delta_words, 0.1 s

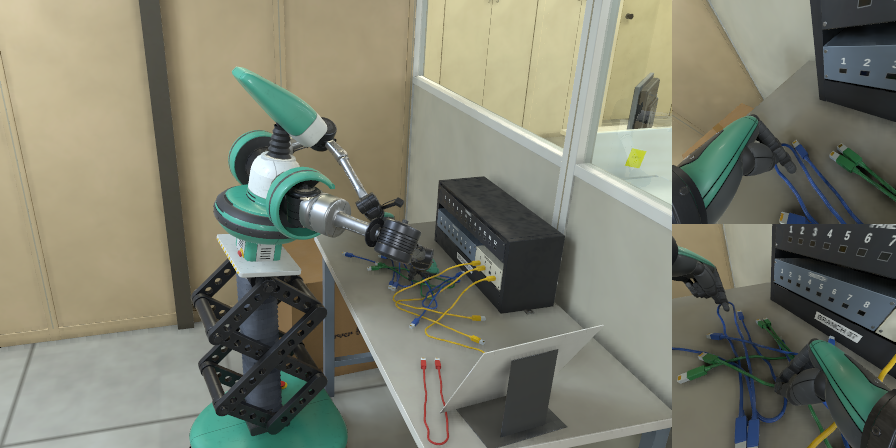R 252 995 1801, -33 87 38, 72 -3 70, 0, tips 14 39 125, 17 48 125, 6 45 63, -10 43 56, -22 41 51. L 209 972 2024, 31 95 -6, -27 3 -96, 0, tips 10 -62 117, 21 -26 114, 6 -52 69, -10 -43 56, -22 -42 51. Base. Camera 1776, 0 41 91, 100 0 0

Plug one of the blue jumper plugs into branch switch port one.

R down 1 tipaway 0 open 1t501512497i502491496m500500501r500500500l500500500 L left 8 up 4 away 40 tipaway 0 open 1t509481488i503512490m500504498r500501500l501501500
